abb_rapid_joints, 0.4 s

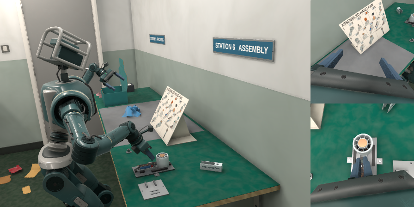R joints 22 78 -42 137 -135 61 47, 389 -271 72, 52 13 -84, 24 -97 0, 8. L joints -17 58 65 123 101 -90 135, 350 421 315, 71 -40 -58, -68 -61 -41, 110. Torso joints 373. Base. Camera 122 -1462 694, 24 93 -28, 96 -27 -7
T_ROB_R: MoveAbsJ [21.8,78.1,-42.2,136.9,-135.4,61.1,47.2], vmax, fine, tool0;
T_ROB_R: g_MoveTo 8.4;
T_ROB_L: MoveAbsJ [-17.3,57.6,65.0,122.9,100.7,-89.6,135.0], vmax, fine, tool0;
T_ROB_L: g_MoveTo 110.0;
Set_torso [372.8];
Set_base [0.0,0.0,0.0];

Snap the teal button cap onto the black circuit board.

T_ROB_R: MoveAbsJ [21.1,77.0,-42.9,136.3,-137.1,60.9,47.4], vmax, fine, tool0;
T_ROB_R: g_MoveTo 0.0;
Set_base [0.1,0.1,0.0];
